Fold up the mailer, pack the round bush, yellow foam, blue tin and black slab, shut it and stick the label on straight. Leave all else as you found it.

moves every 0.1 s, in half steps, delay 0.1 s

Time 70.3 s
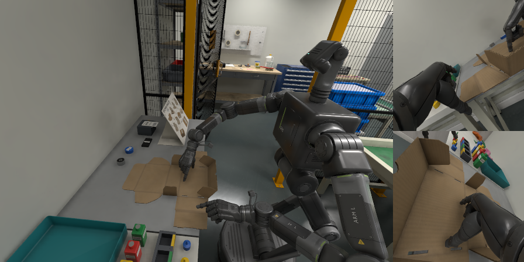C529 R497676441499600499460499409073t515486622i515603624m506544574r490540566l478539560e558607516 L519668369433573511573568490072t515512623i516395624m506457574r490459566l478461559e610621300

L448530503501500506500
L440512505
L448504505
L470500502
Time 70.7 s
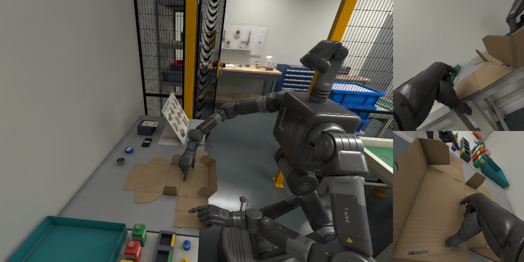C529 R497676441499600499459499409073t515486622i515603624m506544574r490540566l478539560e558607515 L508673370430571511570571490072t515512623i516395624m506457574r490459566l478461559e607629306

hold
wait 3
Lt500498501
Lt500497501
L496492503
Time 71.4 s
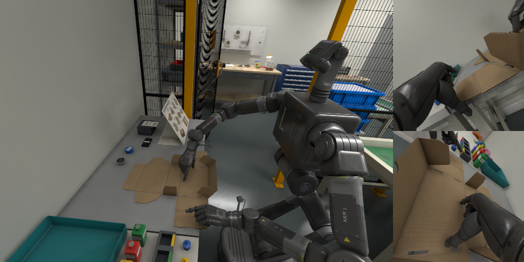C529 R497676441499600499459499409073t515486622i515603624m506544574r490540566l478539560e558607515 L508673370430571511570571490074t515515622i516395624m506457574r490459566l478461559e607629307

L494472503
L494454503t500495502
L495444505
L495444507e485474480
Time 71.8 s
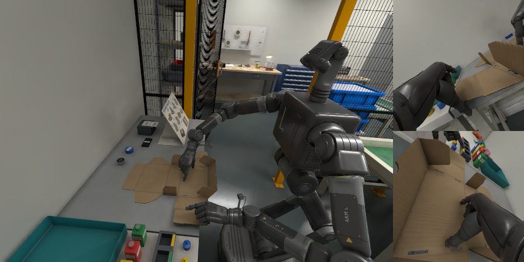C529 R496676441499600499459499409073t515486622i515603624m506544574r490540566l478539560e558607515 L508668370430571511570571490073t515513623i516395624m506457574r490459566l478461559e606627305

L495442509t500496501
Ri502488503 L496440513
L495436521497500496500t499497501
L494434531497500494500
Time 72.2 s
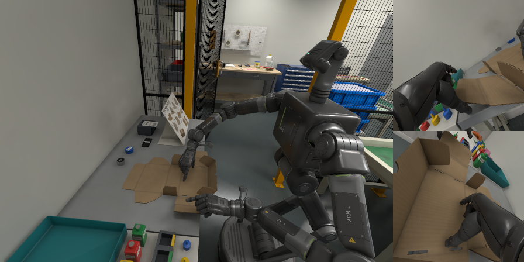C529 R496676441499600499459499409073t515486622i515603624m506544574r490540566l478539560e558607515 L507657371430571511570571490071t516511623i516395624m506457574r490459566l478461559e604623302

L492434544499500490500
L492438554498500488500
L491444562498502486500
Rt500506502 L492454568498502486500e437520537
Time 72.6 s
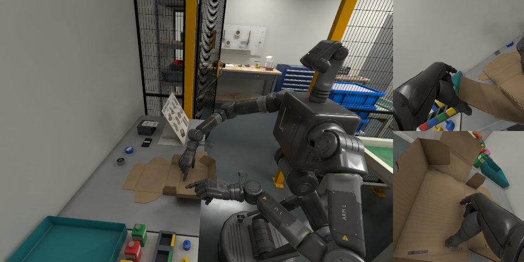C529 R496676441499600499459499409073t515486622i515603624m506544574r490540566l478539560e558607515 L507644381436576510575565489071t515512623i516395624m506457574r490459566l478461559e595623304

L495468576498502486500e435530552
Ri503488503 L497480579498500488500e441540565
L498490583499500490500e448546576
L498500583499500494500t500499500e459544577
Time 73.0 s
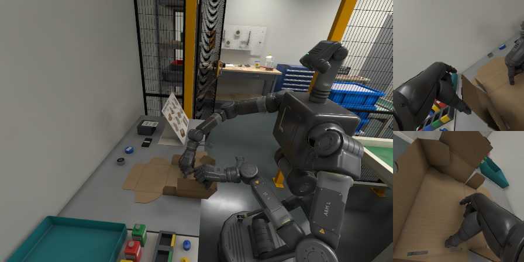C529 R496676441499600499459498409073t515485622i515602625m506544574r490540566l478539560e558607516 L507639393441580509579560488070t514510624i516395624m506457574r490459566l478461559e586628312

L500514581499500496500t501500500e469540577
Rt500507501 L503526574t501501500
L504538570500500498500t502502500
L511528547
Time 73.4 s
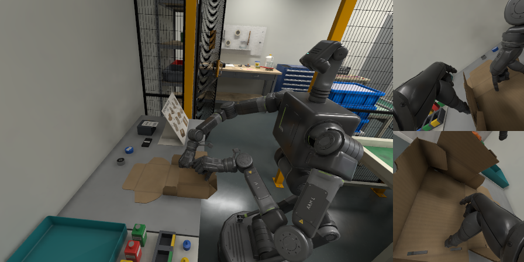C529 R496676441499600499459499409073t515486622i516603624m506544574r490540566l478539560e558607516 L507643410443582509581557488069t512510624i516395624m506457574r490459566l478461559e579638329

L524494513t504503499
L530464482499504496500
Rt499507502 L526452472498510488500t505504499
Ri501488503 L516458473495518480500t503503499
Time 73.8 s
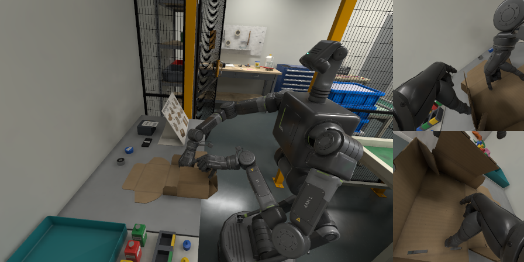C529 R496676441499600499459499409073t516486622i516604624m506544574r490540566l478539560e558607516 L512640410445583509582556486071t515512623i516395624m506457574r490459566l478461559e580639330

L507462479494526475500t500501500e465444451
L504470485495524479500t498499500e467446456
L501482492496514486500
hold
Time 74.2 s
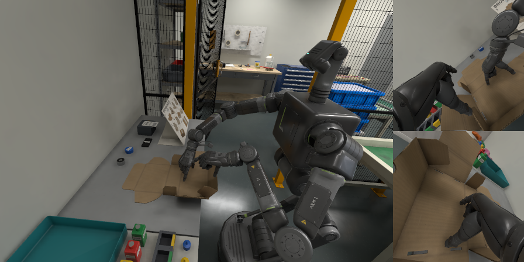C529 R496676441499600499459499409073t515485622i515603625m506544574r490540566l478539560e558607516 L515634406459590513586543472072t515512623i516395624m506457574r490459566l478461559e574628321

Rt499507501
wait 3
L498500502
Rt499507502
Rt499506502
L498500502
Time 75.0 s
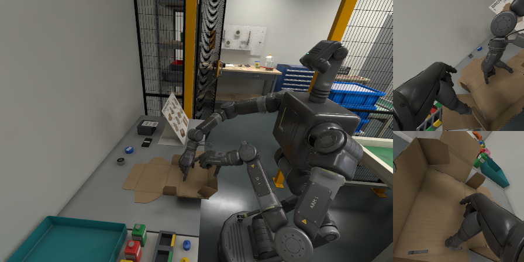C529 R496676441499600499459499409073t515485622i515603625m506544574r490540566l478539560e558607516 L515634406460591513586542471072t515512623i516395624m506457574r490459566l478461559e574628321

Rt499507502
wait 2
Rt499507501
Lt500501500i500498499m500500501
Lt500508497i501491495m499498512r500499505l501500502
Lt498515492i503484491m498472535r498489531l501501516
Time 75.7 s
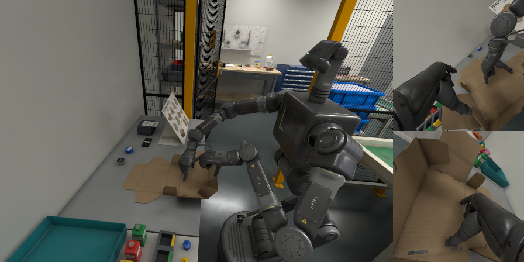C529 R496676441499600499459499409073t515486622i515603624m506544574r490540566l478539560e558607516 L515634406460591513586542471072t515513622i516395624m506457575r490459566l478461559e574628321

Lt499519488i505478485m498439538r497452548l497477542
Lt499516487i504484488m499425521r494416532l492434537
Lt501509492i503489490m500438499r499429510l487418509
Lt501504495i501494495r502456490l491437483
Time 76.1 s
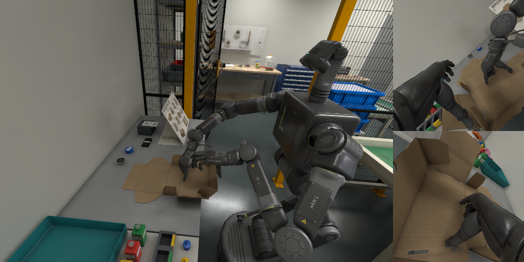C529 R496676441499600499459499409073t515486622i515603624m506544574r490540566l478539560e558607516 L515634406460591513586542471096t514534609i520375611m504391615r485397616l473420607e574628321

Li501497497r502484492l499474481
Rt499507502 Lm500497498r501491495l502492491
Li500500499
Lr500499499
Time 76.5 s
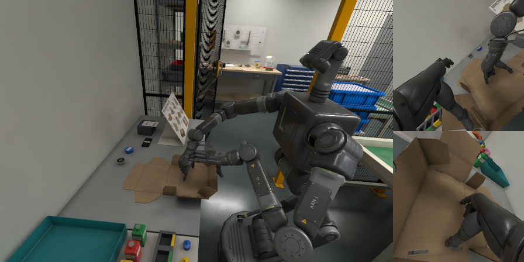C529 R496676441499600499459499409073t515485622i515603625m506544574r490540566l478539560e558607516 L515634406460591513586542471096t515536606i521370607m504370608r487369605l469376585e574628321

R507524507t499515504i501487503 Lt500498502i500503503m500503503r500503503l501503504
R507496507t500519503i500487501 Lt500492507i500509507m500509507r500509508l503509509
R507462507t500520499i500485497 Lt500489509i500512510m500512510r500512510l502510511
R499428510502496500500t501517496i500487496 Lt500490508i500512509m500512509r500513509l501510509
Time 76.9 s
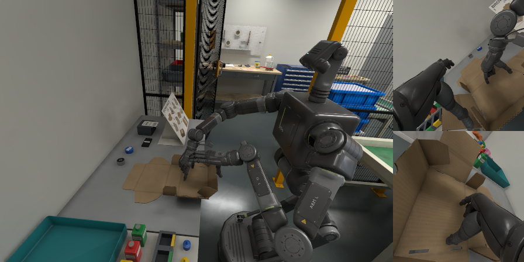C529 R497675441500600500459500409058t514497624i515595626m506544574r490540566l478539560e558606516 L515634406460591513586542471096t515531611i521376612m504375613r488375610l471382591e574628321

R490402514500494500500t501510489i500491488 L500498502500502500500t500493505i500512508m500512508r500513509l500509508
R479394525500484500500t501510485i501489485e488448514 L499504504497514494500t500495503i500513508m500512507r500513507l500510508
R465398537500478500500t501510488i501490488 L493508509492528489500t500496502i500512506m500512505r500513505l501510507
R443430555500474500500t501512493i501491494 L489512510490536485500t500496502i500513504m500512503r500512502l501506504
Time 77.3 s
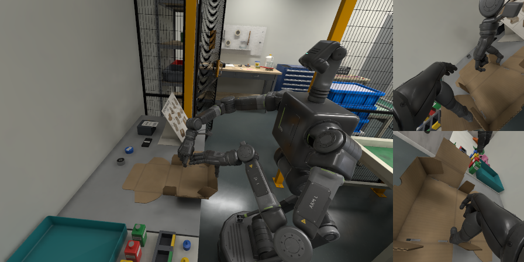C529 R494657445500600500466500406032t516514611i516578611m506544574r490540566l478539560e557599520 L514635407463592514585539466096t515522618i521390623m504391624r488391621l471394601e573627320

R429468565500476498500t500504499i500499500 L488512512490536485500t500494504i500506502m500504501r500504500l500504502
R425502569500480498500t501515495i502487495m500500498r500501498l500501498 L490510512490534487500t500492504i500501499m500505500r500504500l500503502
R429514565500484500500t500502499i500496499m500499500r500501500l501500500 L492508511492530489500t500490504i500498499
R445518552502486502500i500498500r500500501 L493508509492530489500t500493503i500498499
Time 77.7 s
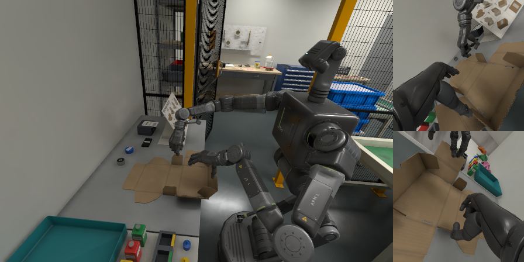C529 R481652457501600499480499402015t517526606i517568606m506544573r490540565l478539559e553595514 L512637409475596514578529444096t515514622i521403627m504399625r488400622l472401605e569620317

R470510531502492502500t500496501i499502502l500500501 L493510509492532487500
Rt500506498i501493497m500500499r500500499l500500499 L492510511490534485500t500495501i500496498
Rt500501500i500501500m500500501r499500500l500501500 L490512514490536485500i500495498
Rt500499501l500500501 L491512520490538487500t500493502m500503501
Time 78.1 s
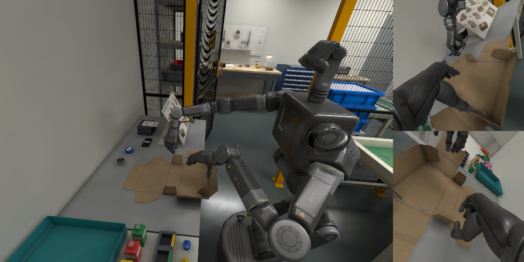C529 R475654462500600500485500401011t517528605i518565606m506543573r490540565l479539559e549595505 L510640411489599512564516425088t515506625i521405627m504401625r488401622l472401605e562614317

Rr500500501l500500501 L490518526489538492500t500500499i500492498m500501500l500499500
L488524530489538494500t500500499i500496498l500500501
L488526532489538495500
L489528534487540496500i500502499
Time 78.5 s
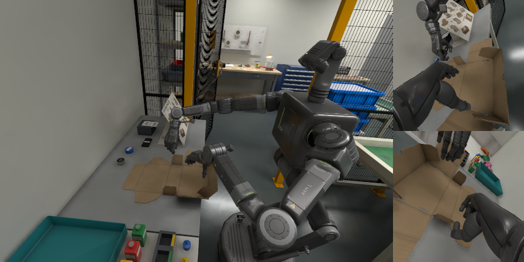C529 R475654462500600500485500401017t517524607i517570607m506543575r490540566l479539560e549595506 L508645416496600506543507410088t515504624i521401626m504402625r488401622l472402605e555611324

L489526534487538496500
L490538530489534495500l500499500
L493568519493520497500
L497596510e509532521
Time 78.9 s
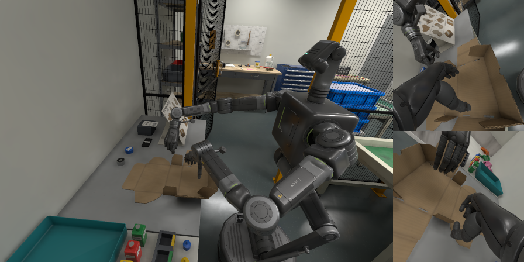C529 R475654463500600500485500401017t517524607i517570607m506543575r490540566l479539560e549595506 L506651422500600500523500403088t515505624i521402625m504402625r488401622l472401605e550611331

L501610504500502500500e518540516
L500600502e518536516
L500574500
L502550500
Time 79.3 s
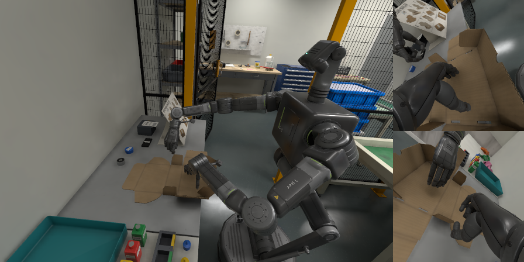C529 R475654463500600500485500401017t517524607i517570607m506543575r490540566l479539560e549595506 L505672423501600499521499402088t515505624i521402625m504402625r488401622l472401605e553619336

L502536500
L502532500
Lm499498501
hold
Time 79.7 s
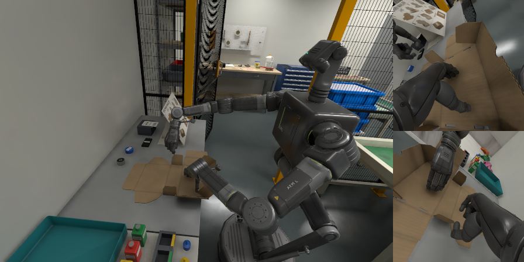C529 R476653462500600500485500401017t517524607i517570607m506543575r490540566l479539560e549595505 L505675423499600501521501402088t515507624i521402625m505405624r488401622l472401605e554620337

Lt500498501m499495502
Lt500497501m499494502
R498500500 Lm498493502
R494514501 L505528491t500496501m498492502
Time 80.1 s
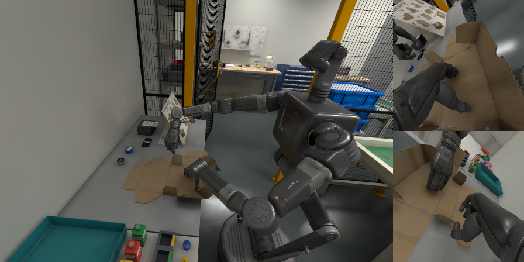C529 R475654462500600500485500401017t517524607i517570607m506543575r490540566l479539560e549595505 L505675424499600501521501402088t515507624i521402625m505405624r488401622l472401605e554620337

R490534501500498500500 Lm498492502
R490546501 Lm498491502
R492546501 Lt500496501m498490502
R496542501
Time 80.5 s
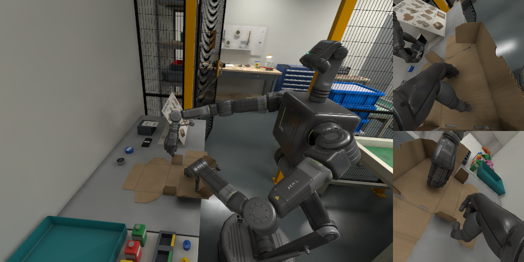C529 R474660463500600500486500401017t517524607i517570607m506543575r490540566l479539560e548597500 L505675423499600501521502402087t515506624i521402625m505405625r488401622l472401605e554620337

R498540500 Lm498489501
R498528500
R498514500 Lm497489501
Lm497488501
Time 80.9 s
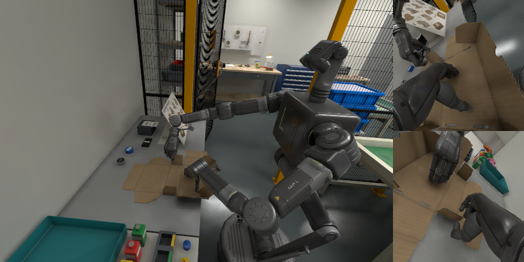C529 R474666462500600500486500401017t517524607i517570607m506543575r490540566l479539560e547600495 L505675423499600502521502402087t515505625i521402625m505404625r488401622l472401605e554620337

Lt499497501
Lm497487501
hold
Lm497486500
R496500503
Lt499498500m497486500
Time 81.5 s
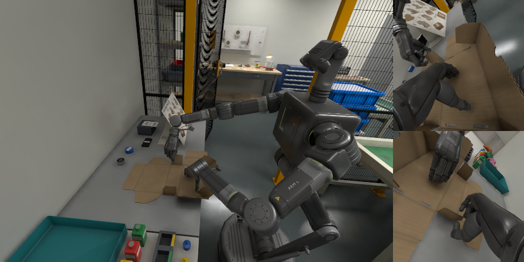C529 R474667463500600500486500401017t517524607i517570607m506543575r490540566l479539560e547600495 L505675423499600502521502402086t515504625i521402625m504404626r488401622l472401605e554620337

Lt499500500
Lt500496501i500502501m500499500
Lt500491502i500505502m501502500
Lt500486502i500508502m501504500
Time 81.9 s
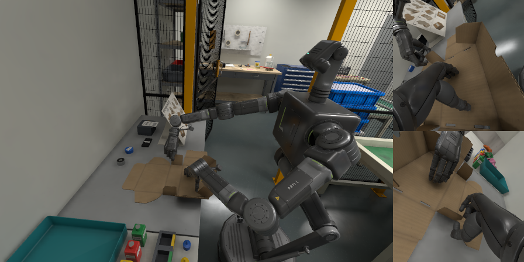C529 R474667463500600500486500401017t517524607i517570607m506543575r490540566l479539560e547600494 L505675423499600502521502402089t515505625i521402625m503400626r488401622l472401605e554620337

R498500500t501505500i501496500 Lt500483502i500508501m500505501
Lt500481502m500505501
Ri500495501
Ri500495501 Lt500482502
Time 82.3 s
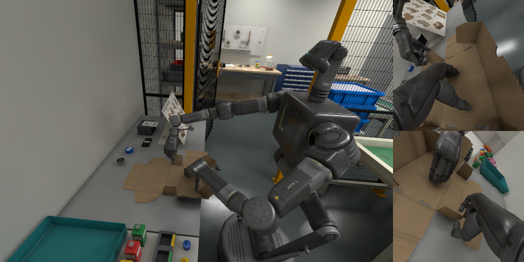C529 R474667463500600500486500401012t517528607i518567607m506543575r490540566l479539560e547600494 L505675423499600501521501402088t516505625i521405626m504400625r488401622l472401605e554620337

Rt500501500i500495500 Lt500484502i500506501m500504501
Rt500501500i501494500 Lt500485502
Rt500503500i501494500
Rt500504500i501495500 Lt500486502i500505501
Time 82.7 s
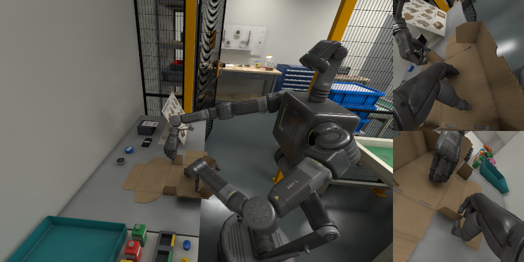C529 R474667463500600500486500401006t518530607i518560608m506543575r490540566l479539560e547600494 L505675423499600501521501402087t516505625i521405626m504400625r488401622l472401605e554620337

Rt500504500i501494500
Rt500503500i501494500
Rt500503499i500495499 Lt500485502
Rt500503499i500497499
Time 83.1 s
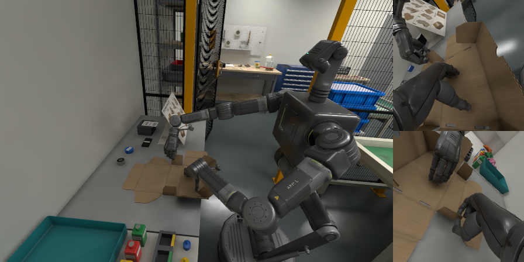C529 R474667463500600500486500401000t518534607i519554609m506543575r490540566l479539560e547600494 L505675423499600501521501402087t516505625i521405626m504400625r488401622l472401605e554620337

Rt500499499i500499499
Rt500503498i501495497m500500499r500500499l500500499
Rt501509495i502489493m500500497r500500497l501500497
Rt502515492i503486490
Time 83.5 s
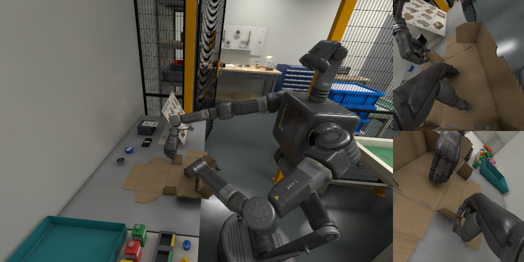C529 R474667463500600500486500401000t517535606i519552608m506543574r490540566l479539560e547600494 L505675423499600501521501402087t516505625i521405626m504400625r488401622l472401605e554620337

Rm500500497r500500497
Rt502515492i503485490m500500497r500500497l501500497
Rm500500497r500500497
Rm500500497r500500497 Lt500484502i500506501
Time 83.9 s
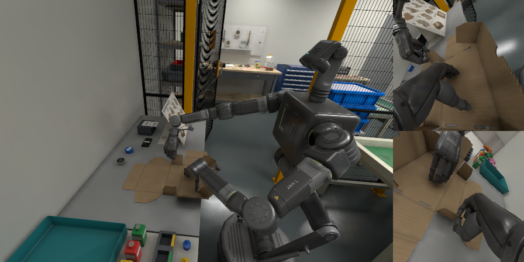C529 R474667463500600500486500401000t518536606i519551608m507543571r490540562l479539556e547600494 L505675423499600501521501402087t516504625i521405626m504400625r488401622l472401605e554620337

Rm500500497r500500497l500500498
hold
Rm500500497r500501497l500501498
hold
hold
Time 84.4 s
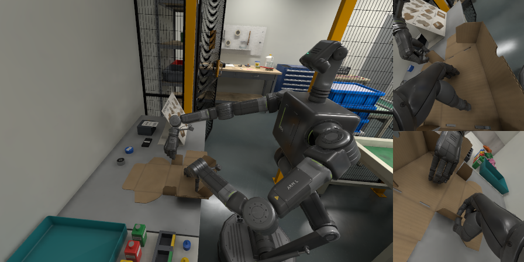C529 R474667462500600500486500401000t517536606i519551608m507543566r491540558l479540553e547600494 L505675423499600501521501402087t516504625i521405626m504400625r488401622l472401605e554620337

R512490500500494500500m500501498r499501499l500501499
R526480498500488500500
R540474498502484500500e518496570
R544478498503484504500m500501499r500502499l500501499
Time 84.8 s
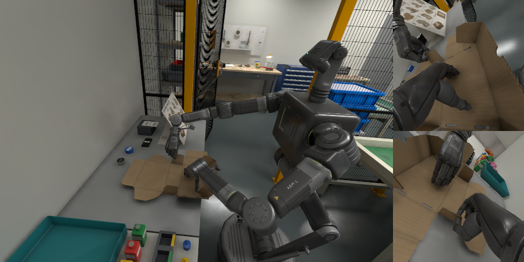C529 R477664462499600500492500400000t518537606i519551609m507544563r490541557l479541551e549600502 L505675423499600501521501402087t516505625i521405627m505400625r488401622l472401605e554620337

R542482500502486516500
R540486498500490528500
R538490499499492536500
R538494499500492538500
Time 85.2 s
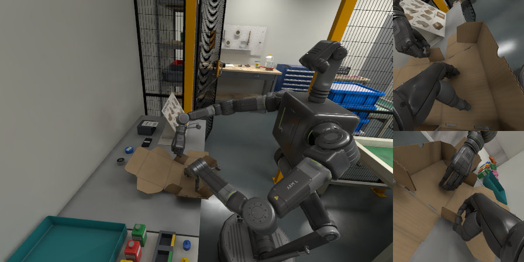C529 R483661461486599500499500400000t518537606i519551609m507545563r490543556l478542551e554600514 L505675424499600501521501402087t515504625i522405627m505400625r488401622l472401605e554620337

R538498499500490540500
R540502496498490539500
R546508495499490533500e550508553
R550514495497492523500e545506544
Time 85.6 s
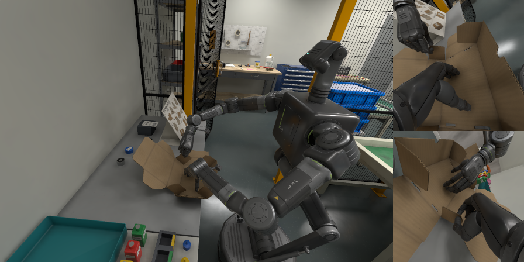C529 R489661461461592498505500400000t518537606i519551609m507545563r490543556l478542551e565603527 L505675424499600501521501402087t515504625i522405627m505400625r488401622l472401605e554620337

R550522497500492512500
R546528495
R530524498500496500500
Lt500483502i499507500m499505501
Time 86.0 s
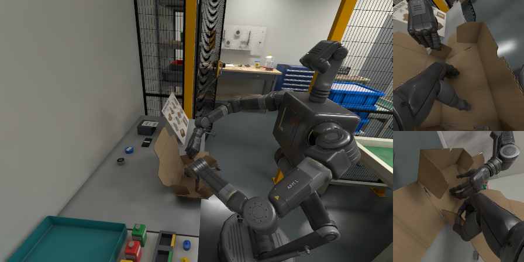C529 R497663460453588496509500400000t518537606i519551609m507545563r490543556l478542551e572604535 L505675424499600501521501402087t515504625i522405627m505400625r488401622l472401605e554621337

hold
Rt501513492i504485488
hold
L503506492t501472502i499513501m499508501r500506500l500505502
L501468492t502456498i499522500m499513501
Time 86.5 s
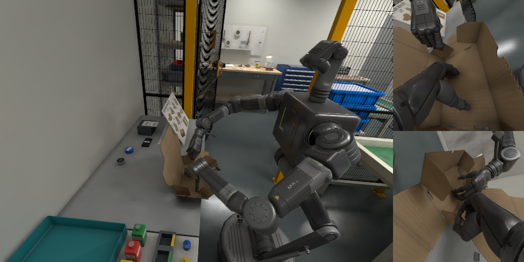C529 R498664460453588495509500400000t518537606i519551608m507545563r490543556l478542551e573604535 L505675423499600501521501402081t514501626i521408626m504401625r488403622l472402606e554620337

L501428496t503455495i500522499m500513500
R502508500 L498396500t503470491i500515497m500510499r500505500l500504502
L501390494t499518500i501496500m500510500r500514500l500513502
L504398483t498527503i501492500
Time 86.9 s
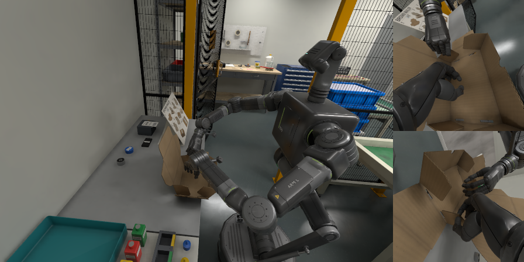C529 R497663460453588495509500400000t518537605i519551608m507545563r490543556l478542551e573604535 L505661423500600500521500402019t517456620i520431625m504415625r488409622l472407608e552616335

L506414457500504500500e496456458
L509436424500506500500
L511450397500508500500
L512456389500508500500
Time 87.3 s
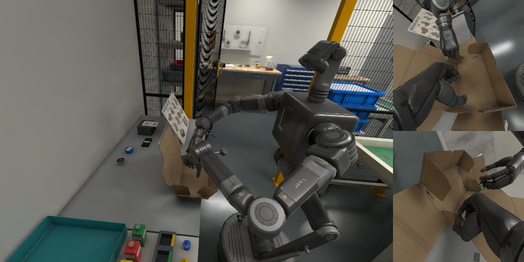C529 R497664460453588495509500400000t518537605i519551608m507545563r490543556l478542551e573604535 L506646413499600500519500402048t515484625i521422625m504421626r488421622l472419609e551608327

L512458387500510498500
L512460387502510498500
L509474392510508499500
L501494395525506502500
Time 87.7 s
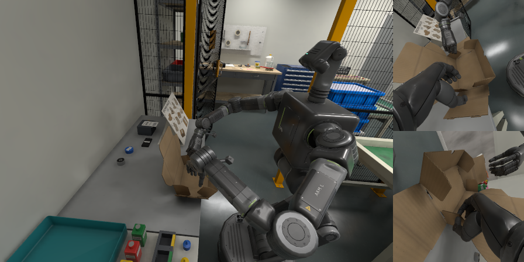C529 R497664460453588495509500400000t518537605i519551608m507545563r490543556l478542551e573604535 L509638391499600501513501401048t515485625i521422625m504421626r488421622l472419609e560603313

L493510398535506503500
L489516398541504502500
L491520410541504502500
L492526430541502504500e542516484
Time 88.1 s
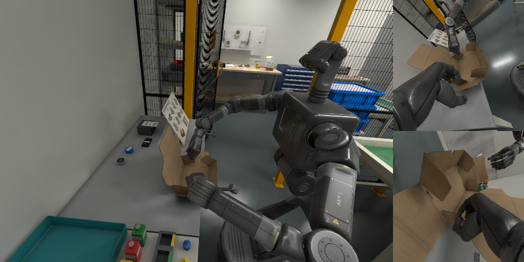C529 R497664460453588496509500400000t518537605i519551608m507545563r490543556l478542551e573604535 L507639372498597524509524403048t515485625i521422625m504421626r488421622l472419609e573603302

L496532456539502504500
L497540478539500504500
L501544492539500502500
L500548498541500502500
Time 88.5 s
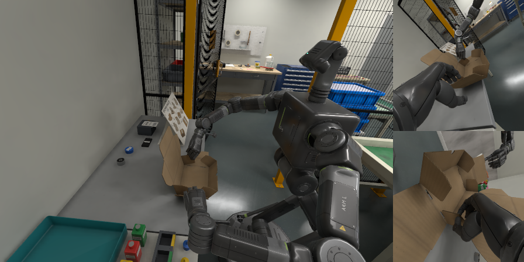C529 R498664460453588496509500400000t518537605i519551608m507545563r490543556l478542551e573604535 L507647365496585552507552415048t515485625i521422625m504421626r488421622l472419609e580610301

Rt500513493i504485488 L501552506531500504500
L503564520516500502500
L503556524
L503532518
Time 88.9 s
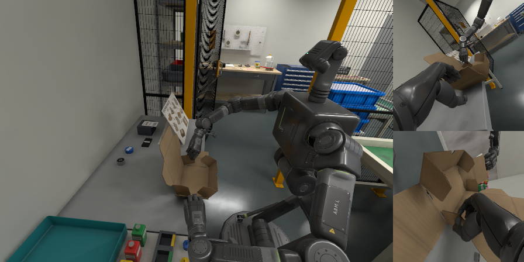C529 R498664460453588496509500400000t518536605i519551608m507545563r490543556l478542551e573604535 L507656367495577564507564424048t515485625i521422625m504421626r488421622l472419609e581618306

hold
L500500502500500500500
hold
hold
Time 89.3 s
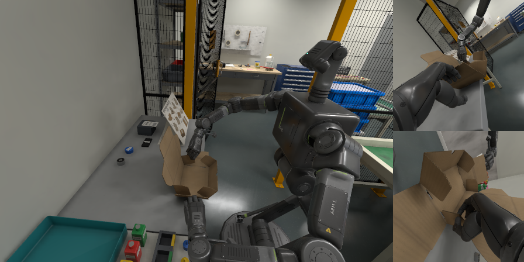C529 R498664460453588496509500400000t518536605i519550608m507545563r490543556l478542551e573604535 L507659368495577564507564424048t515485625i521422625m504421626r488421622l472419609e580620308

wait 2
L502496500
L504496499
hold
L502498502
